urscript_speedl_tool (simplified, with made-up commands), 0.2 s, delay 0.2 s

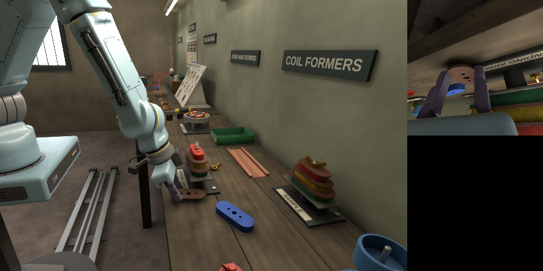R -55 322 474, 42 91 2, -3 0 100, 38. Camera 1165, 1 36 93, 100 -3 0

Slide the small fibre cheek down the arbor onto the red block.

speedl(in_tool([-0.073, -0.033, -0.134, 0.34, 0.17, 0.94]), a=5)
rq_move(152)
